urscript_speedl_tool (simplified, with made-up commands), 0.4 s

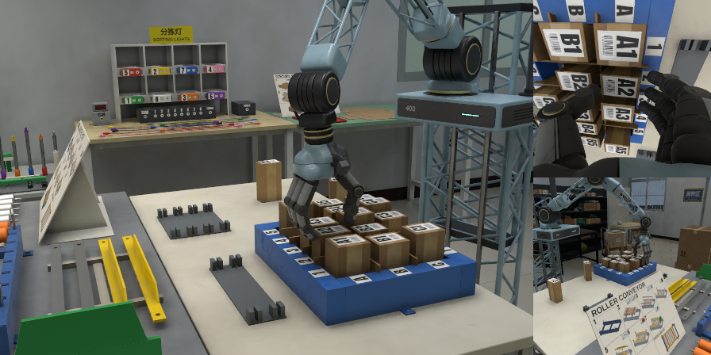R 124 389 1145, 11 99 3, -94 12 -33, 78, tips 0 -50 176, 30 49 178, 0 50 178, -30 44 177. Camera 548, 0 25 97, 100 2 0

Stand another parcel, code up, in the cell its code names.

speedl(in_tool([-0.107, -0.077, -0.091, -0.03, 0.00, 0.12]), a=5)
rq_move(116)
set_thumb([0.000, 0.000, 0.000])
set_index([0.000, 0.000, 0.000])
set_middle([0.000, -0.006, 0.000])
set_ring([0.000, 0.006, 0.002])
